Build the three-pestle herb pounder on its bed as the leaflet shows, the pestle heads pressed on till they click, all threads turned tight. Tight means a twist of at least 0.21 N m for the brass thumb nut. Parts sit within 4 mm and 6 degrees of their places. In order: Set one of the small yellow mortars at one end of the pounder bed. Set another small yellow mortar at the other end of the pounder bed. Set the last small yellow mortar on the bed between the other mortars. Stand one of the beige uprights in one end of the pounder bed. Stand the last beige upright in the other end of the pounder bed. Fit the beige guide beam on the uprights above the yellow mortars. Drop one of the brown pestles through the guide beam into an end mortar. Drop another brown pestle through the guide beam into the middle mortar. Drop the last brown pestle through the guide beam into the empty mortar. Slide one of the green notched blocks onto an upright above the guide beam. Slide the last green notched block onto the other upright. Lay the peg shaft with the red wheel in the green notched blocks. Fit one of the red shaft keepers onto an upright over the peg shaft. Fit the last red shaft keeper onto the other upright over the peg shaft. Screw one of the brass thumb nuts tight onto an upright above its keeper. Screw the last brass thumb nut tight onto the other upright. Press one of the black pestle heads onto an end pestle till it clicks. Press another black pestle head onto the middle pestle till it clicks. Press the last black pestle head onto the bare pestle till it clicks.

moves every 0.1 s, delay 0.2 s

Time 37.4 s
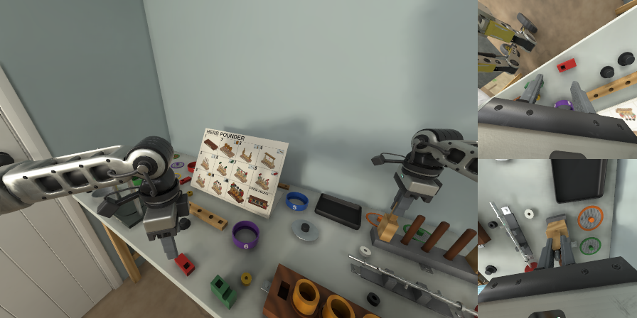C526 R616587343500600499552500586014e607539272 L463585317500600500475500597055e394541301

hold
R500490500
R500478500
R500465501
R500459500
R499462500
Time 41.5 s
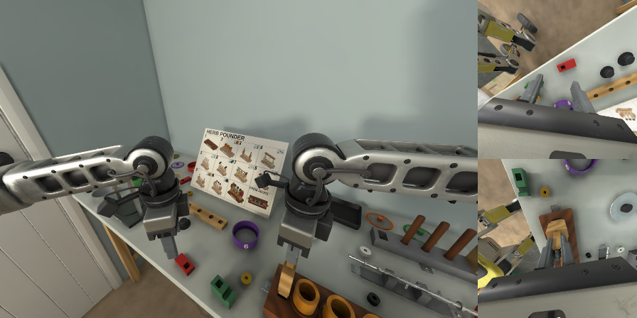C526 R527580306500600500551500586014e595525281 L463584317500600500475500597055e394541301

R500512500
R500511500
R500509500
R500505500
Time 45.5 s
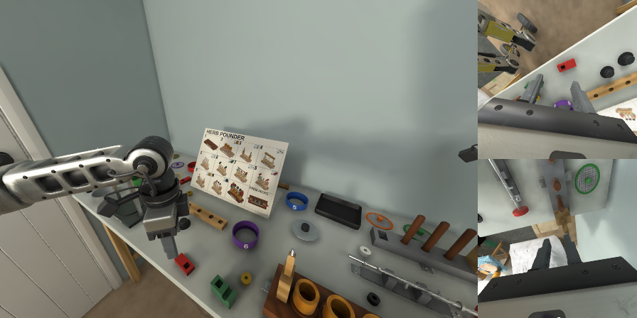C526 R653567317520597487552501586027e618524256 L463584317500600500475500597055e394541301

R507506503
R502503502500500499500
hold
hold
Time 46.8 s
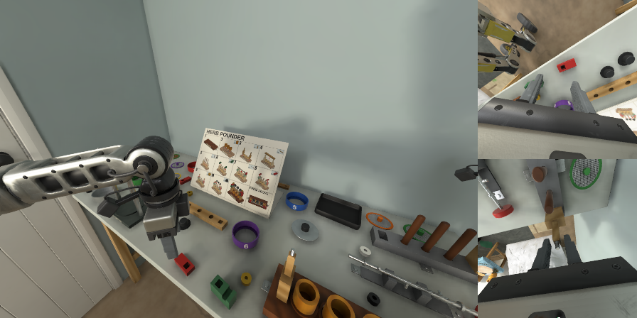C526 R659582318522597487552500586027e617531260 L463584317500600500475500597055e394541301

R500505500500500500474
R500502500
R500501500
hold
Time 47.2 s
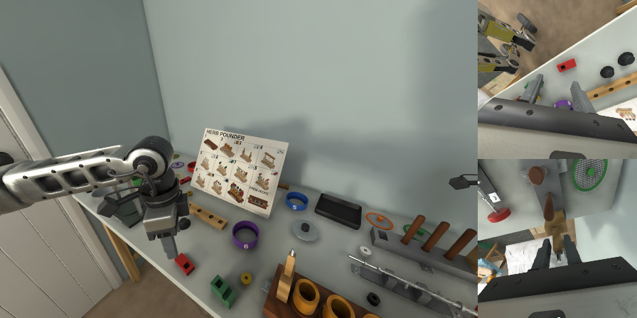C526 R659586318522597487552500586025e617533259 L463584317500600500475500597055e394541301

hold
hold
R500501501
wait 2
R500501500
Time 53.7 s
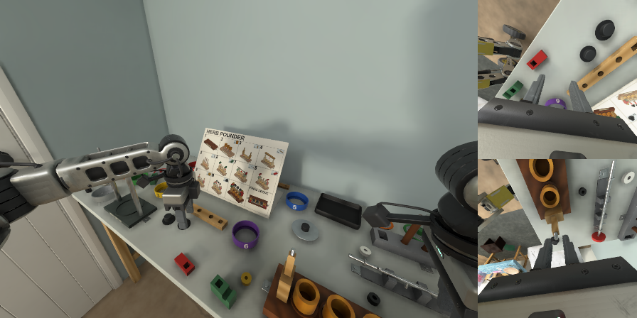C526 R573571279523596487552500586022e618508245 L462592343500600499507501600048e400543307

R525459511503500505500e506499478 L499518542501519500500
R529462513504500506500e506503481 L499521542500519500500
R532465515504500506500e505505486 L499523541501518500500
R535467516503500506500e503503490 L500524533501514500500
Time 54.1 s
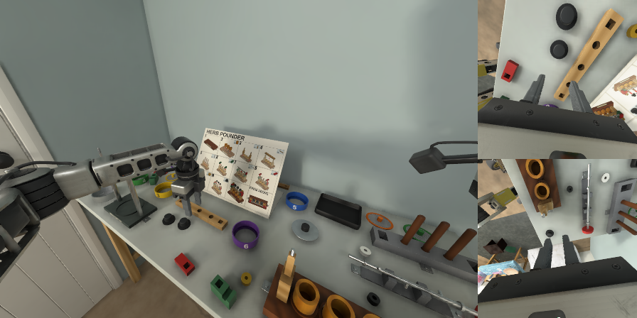C526 R582552283515599491551500586022e620507235 L462599361500600499534501594048e407546312

R535469516503500506500e501500494 L500523524501510500500
R535474516503500505500e498495495 L500518514501506500500
R534479515503500504500e497493498 L500511506501504500500
R530485513503500503500 L500505502
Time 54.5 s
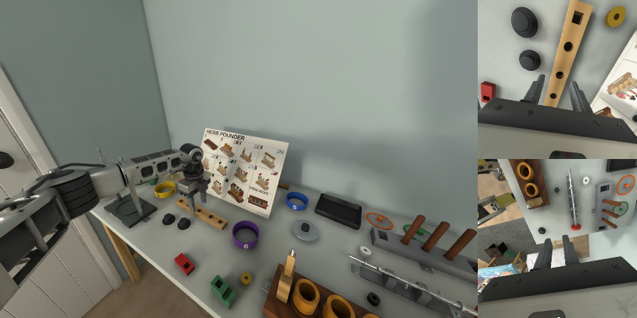C526 R597538290505600496551501586022e622508230 L461609374500600499551501586048e417549317

R524493510502500502500 L500502500
R515501507
R507505504 L500500500
R502504501
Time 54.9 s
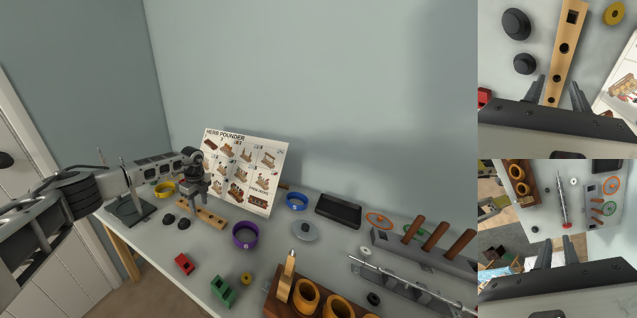C526 R609533295500600500551500586022e621507230 L461611374500600500554500584048e418550317

hold
hold
hold
L500508500
L500516499
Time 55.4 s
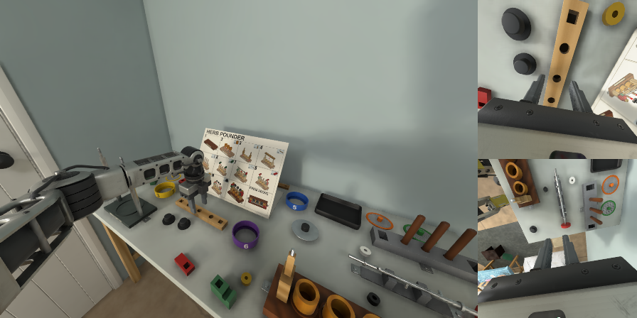C526 R610534295501600500551500586022e621507230 L461611375500600500553500584048e418550317

L499517499
L499512500
L500508500
L500504500500500500460
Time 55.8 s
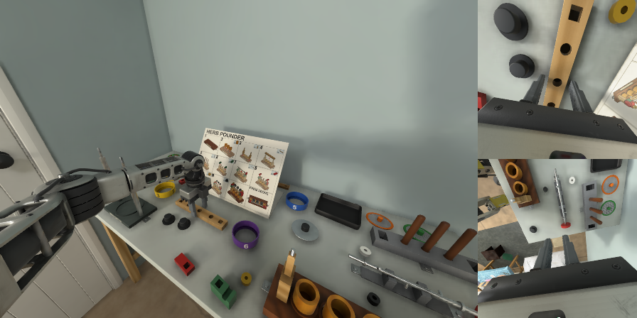C526 R610534295501600500551500586022e621507230 L461616374500600500553500584048e419552317

L500502500500500500460
L500502500500500500465
hold
hold
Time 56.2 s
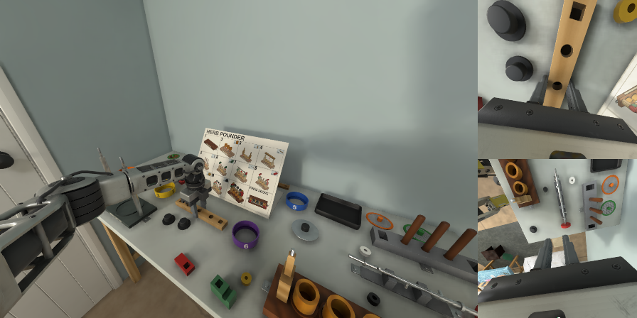C526 R610534295501600500551500586022e621507230 L461618374500600500553500585035e419553317

L500490500
L501478500
L504464498
L508457492
L516456484
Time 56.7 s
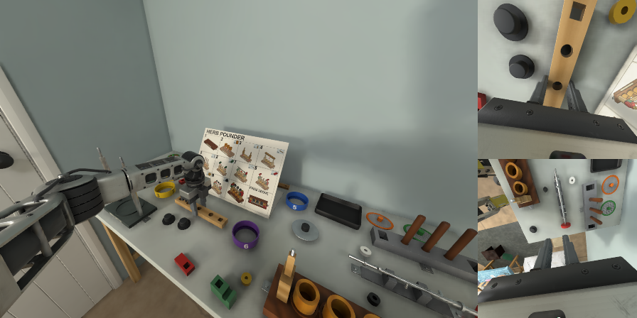C526 R610534295501600500551500586022e621507230 L461614374500600500554500584035e419551317

L525460477
L531466472
L535470469
L536474467499499500500
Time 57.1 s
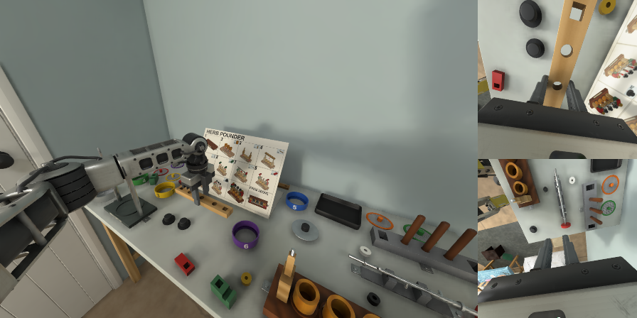C526 R610534295501600500551500586022e621507230 L468596368500600500553500585035e417545317

L537477465
L538480465
L539481465
L539483465500500500500
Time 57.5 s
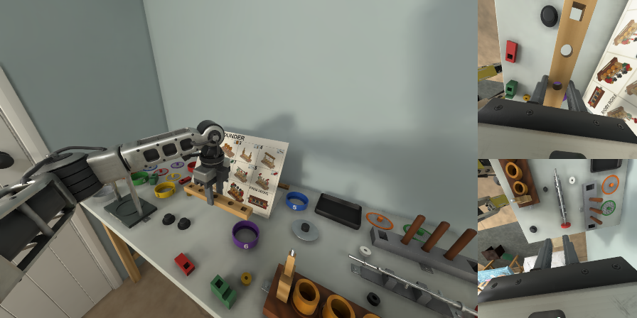C526 R610534295501600500551500586022e621507230 L483585354500600500552500585035e421541319

Re500500500 L539484464e525484506
L539485464e528478505
L539486464500499500500e531483504
L539488464e535489503
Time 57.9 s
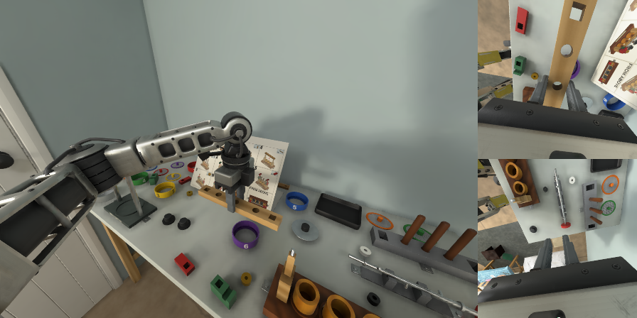C526 R610534295501600500551500586022e621507230 L500577338500600500552500585035e432536322

L539489464
L540490463
L540491463
L540492463
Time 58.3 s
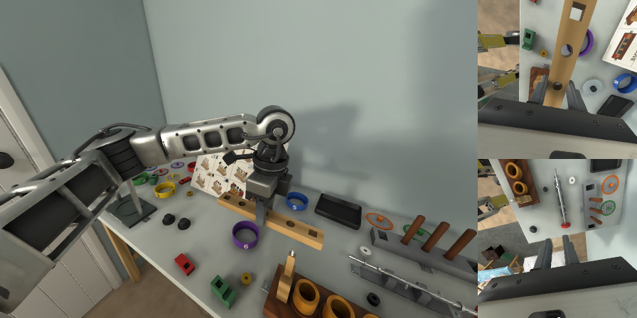C526 R610534295501600500551500586022e621507230 L517572323499600500552500586035e447531323

L540493463
L539495465500499500500
L537497467
L530501472
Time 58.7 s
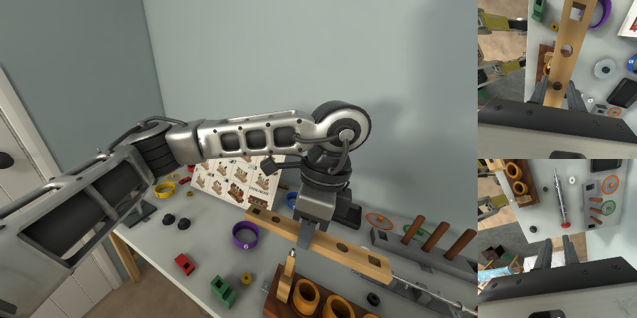C526 R610535295501600500551500586022e621507230 L534568306499600500552500586035e466527320

L523504479500500499500
L514506488
L507507494
hold
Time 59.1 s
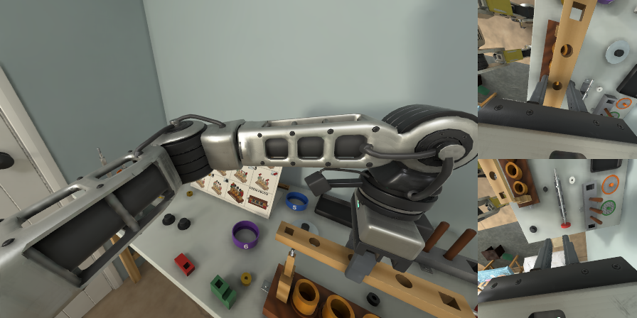C526 R610535295501600500551500586022e621507230 L548569294499600500551500586035e480526315

hold
hold
hold
L500500500
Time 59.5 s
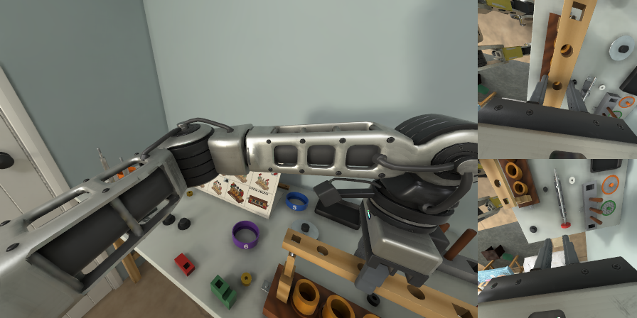C526 R610535295501600500551500586022e621507230 L550571293500600500551500586035e482527314

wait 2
L500508500
L500515500
L500516501
L500513500
L499511500
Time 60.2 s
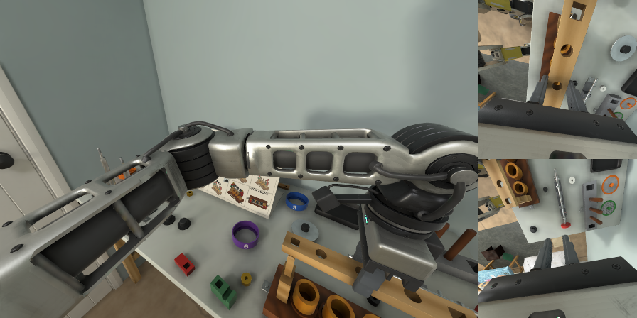C526 R610535295501600500551500586022e621507230 L550574293500600500551500586035e482528314

L500511500
L500512500
L500514500
L500518500
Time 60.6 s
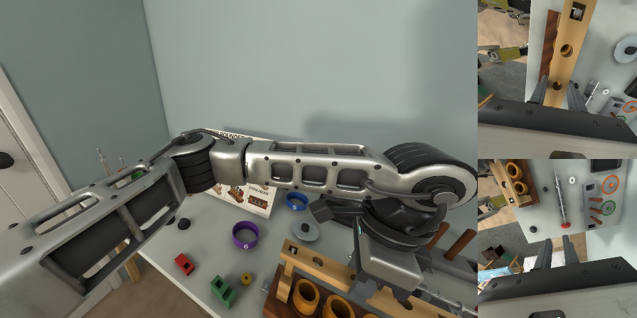C526 R610535295501600500551500586022e621507230 L549579293500600500551500586035e481531315

L500521500
L500521500
L500518500
L500514500
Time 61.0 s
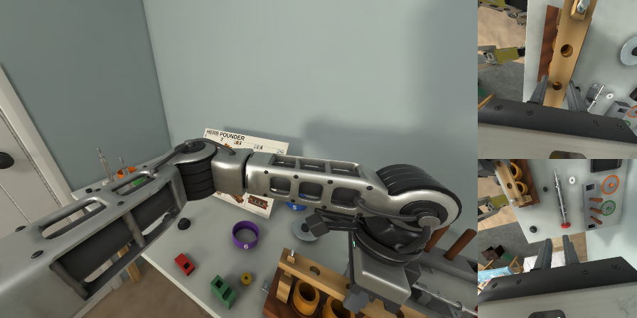C526 R610535295501600500551500586022e621507230 L549587293500600500551500586035e481535315

L500510500
hold
L499502500
hold
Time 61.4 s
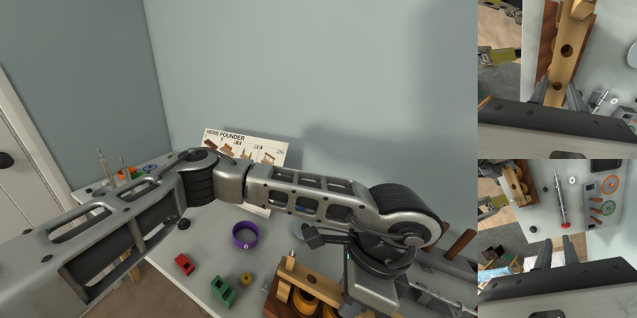C526 R610535295501600500551500586022e621507230 L550594293500600500551500586035e481538315

hold
R504505509500500501507 L499502500500500500510
R508511518 L499500500500500500508
R511518527500500500500 L500492500
R513522533 L499481500
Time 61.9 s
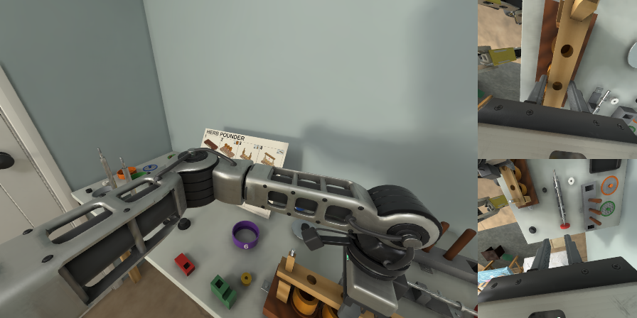C526 R611536298500600500551500586029e621508231 L549594293500600500551500586044e481538315

R516527537 L493478497
R517530539 L485479495
R516532538 L472480492
R515533537e489508531 L461480490
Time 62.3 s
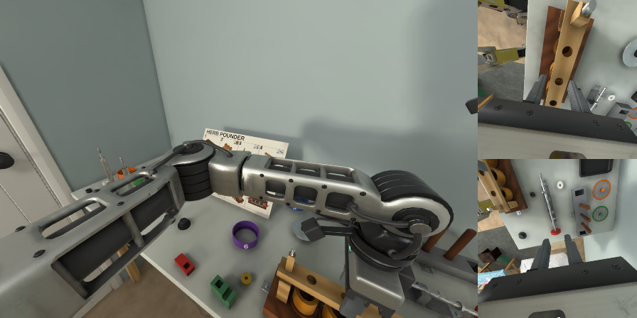C526 R617546312500600499551501586029e619509241 L547587292500600500551500586043e480535316

R514536535e487509531 L454482492
R513538532e488515531 L451484495
R512539528 L449486499
R509538523 L448487503
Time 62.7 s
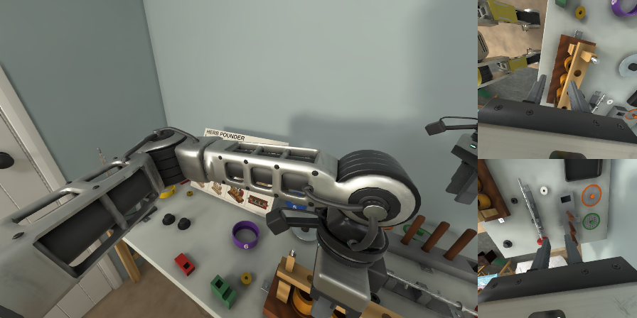C526 R624561328500600499551501586029e615512255 L530578289501600500551499586043e468531320

R506534515 L448489507
R504528509 L449490510
R502519504 L450491514
R500512502 L450492518
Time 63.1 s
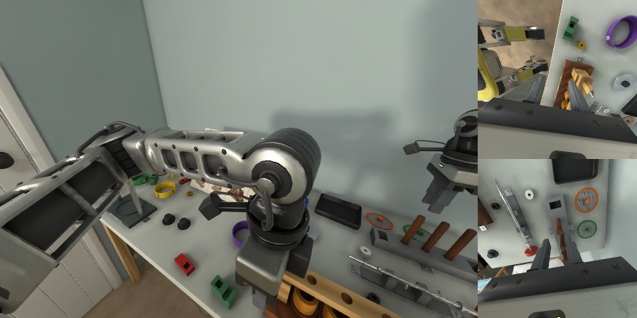C526 R627577336500600499551501586029e611521265 L508573290501600500551499586043e448529323

R500505500 L451494522e437496483
L453496525e440494477
L458497526
L462500527
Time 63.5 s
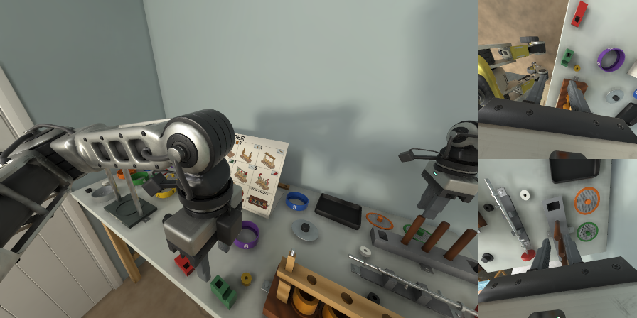C526 R627581337500600500551500586029e610524267 L487570299500600500551500586043e422529319

L470503525
L478505521
L486506513
L493506507500500500500
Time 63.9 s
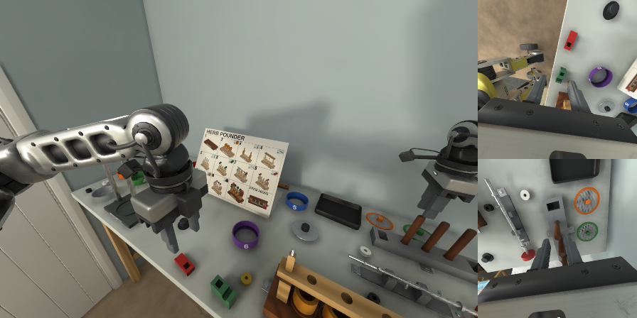C526 R627581337500600500551500586029e611523266 L472570310500600500551500586043e403532309

L498503503
hold
hold
hold
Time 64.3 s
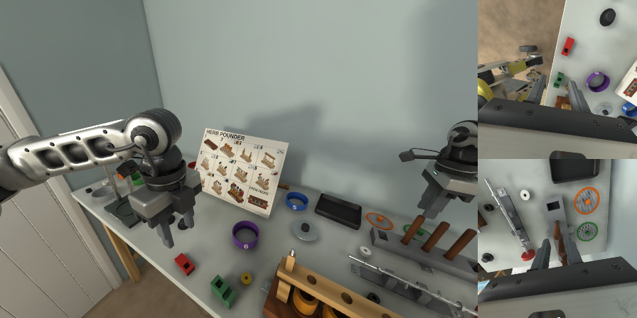C526 R627581337500600500551500586029e611523266 L469572313500600500551500586043e399534307

R500509500
R500518501
R501523500
R500522500
R500516500
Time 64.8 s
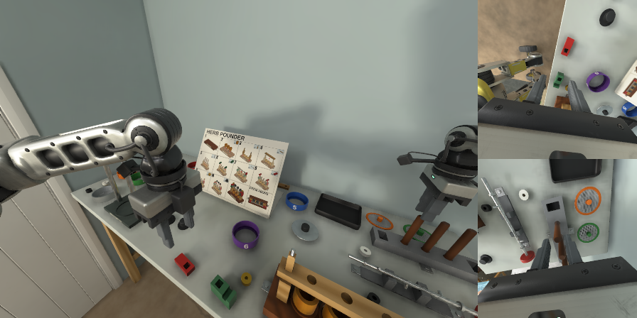C526 R627585337500600500551500586029e611525267 L470572313500600500551500586043e400534307

R500511500
R500506500
R500504500500500500472
R500502500
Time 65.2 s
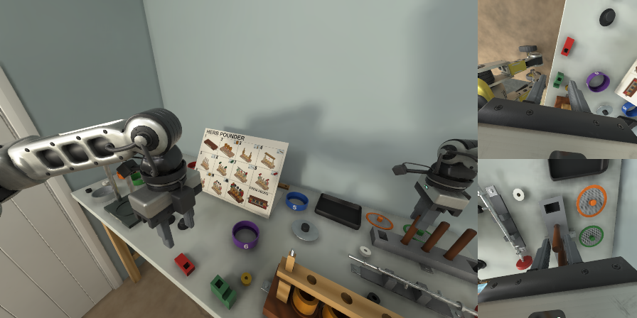C526 R627592337500600500551500586029e611528267 L470572313500600500551500586043e400534307

R500502500
hold
hold
R500491500
R500479500
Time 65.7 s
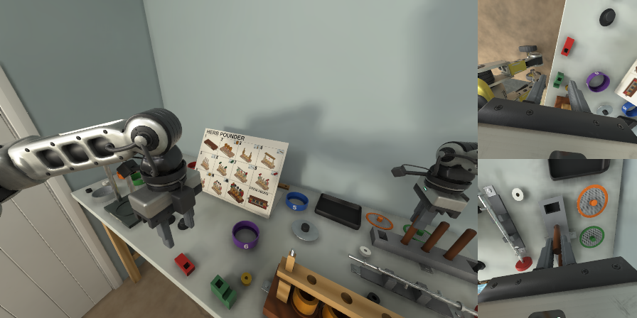C526 R628593337500600500551500586015e611529267 L470572313500600500551500586043e400534307

R498472499
R493472497
R481474492
R469476488e506478483
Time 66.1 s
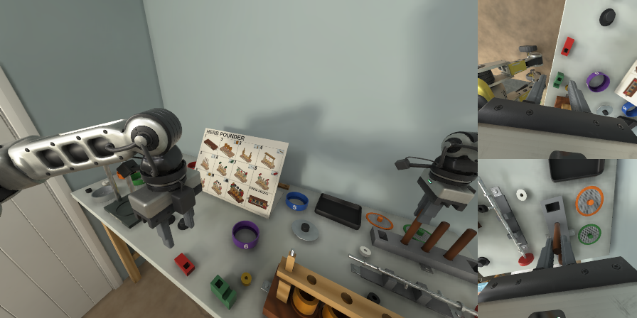C526 R627586337500600500551500586015e611526266 L470572313500600500551500586043e400534307

R460478483e507479481
R454480481
R452482480
R450483480 L500501500
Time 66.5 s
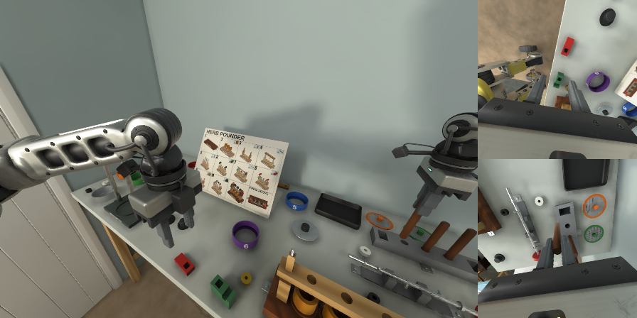C526 R615575332500600500551500586015e614517259 L470572313500600500551500586043e400534307

R449485480
R450486480
R450487480e494485498
R450488480
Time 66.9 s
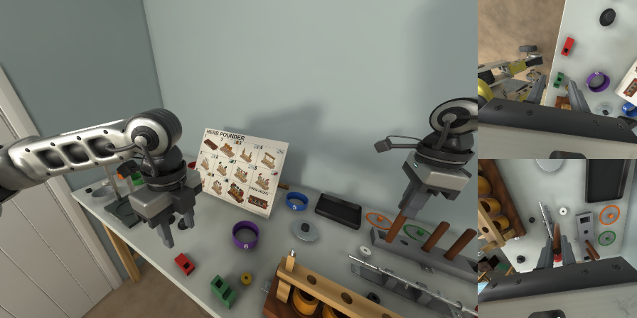C526 R594568323501600500551500586015e615512254 L470572313500600500551500586043e400534307

R449488480
R449489480
R449491480
R450492480e483484510
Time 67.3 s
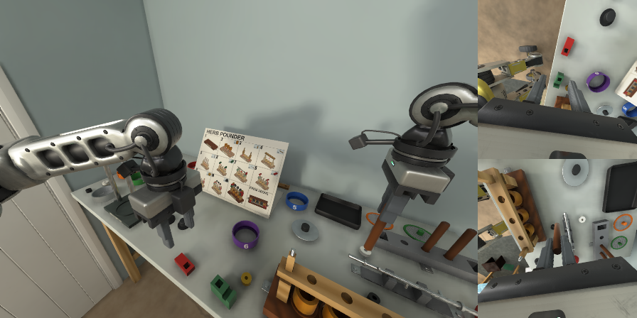C526 R572562314501600500551500586015e612506254 L470572313500600500551500586043e400534307

R451494480e480483511
R454496481e479485512
R461500485e481489511
R470503489
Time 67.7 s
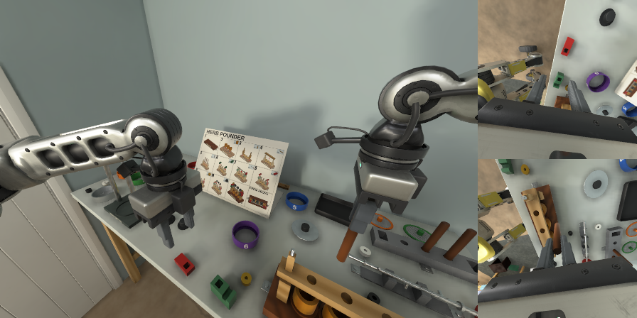C526 R550559306501600500551500586015e605499259 L470572313500600500551500586043e400534307

R483506493
R493507497
R498506499
hold
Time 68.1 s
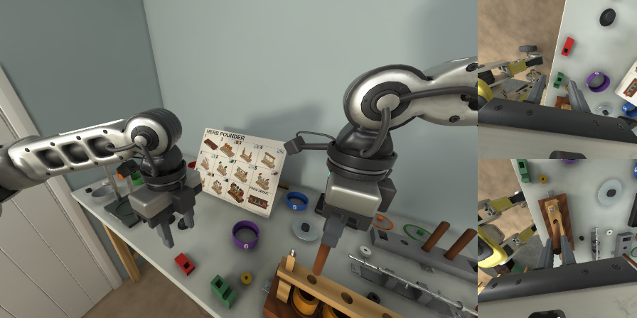C526 R537560300500600500551500586015e598495263 L470572313500600500551500586043e400534307

R500500500
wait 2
R500505500
R500510500
R500511500
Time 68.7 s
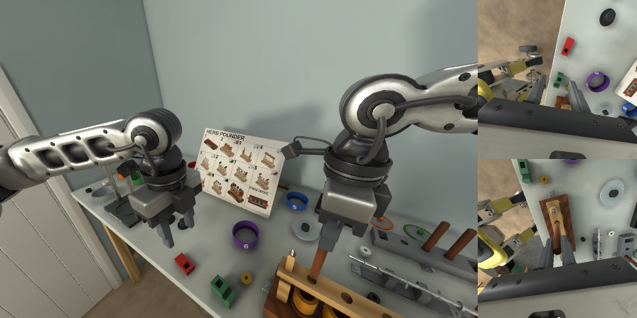C526 R537561300500600500551500586015e598496263 L470572313500600500551500586043e400534307

R500510500
R500511500
R500514500
R500518500
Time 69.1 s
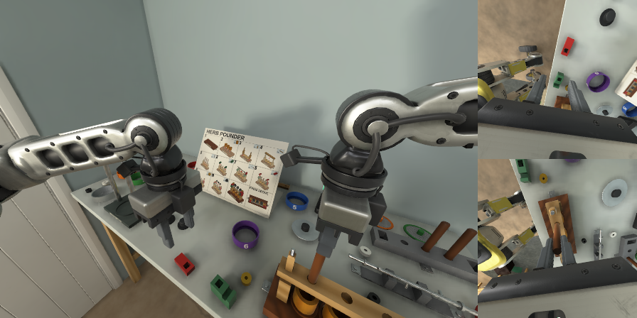C526 R537565300500600500551500586015e598497265 L470572313500600500551500586043e400534307

R500521500
R500524500
R500524500e497506507
R500521500
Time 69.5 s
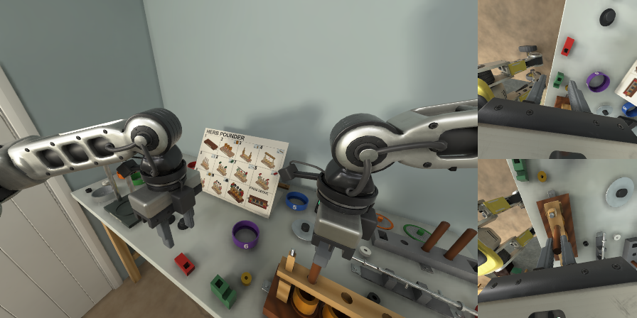C526 R537573300500600499551500586015e598500267 L470572313500600500551500586043e400534307

R500517500
R500513500
R500509500
R500505500
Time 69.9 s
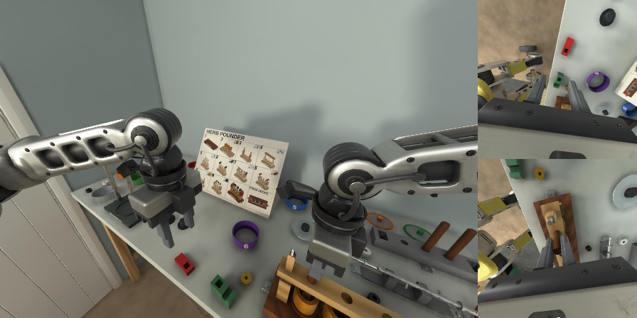C526 R537582300500600500551500586015e597503270 L470572313500600500551500586043e400534307

hold
hold
R500502500500500500510
R500502500500500500508
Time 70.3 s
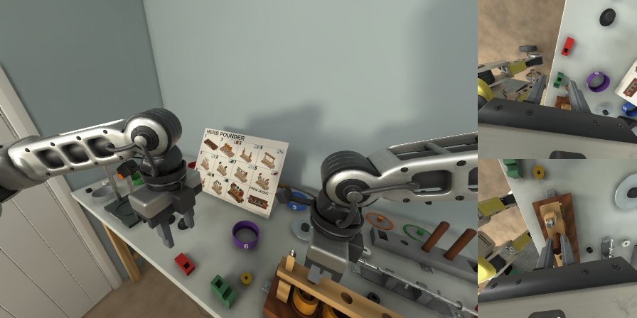C526 R537584300500600500551500586015e597504271 L470572313500600500551500586043e400534307

hold
hold
R500497500
R500489500
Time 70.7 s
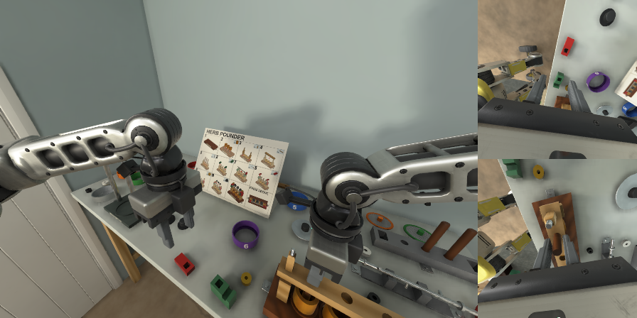C526 R537585300500600500551500586023e597504271 L470572313500600500551500586043e400534307

R500479500
R501474501
R504474501500500500505
R514480504
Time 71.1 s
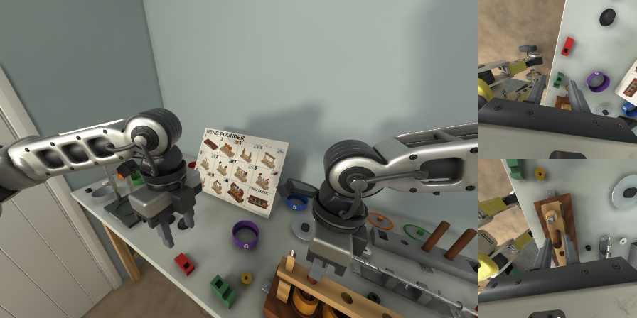C526 R537579300500600500551500586023e598503269 L470572313500600500551500586043e400534307

R525485508
R537490512e519503482
R546494514
R550497515
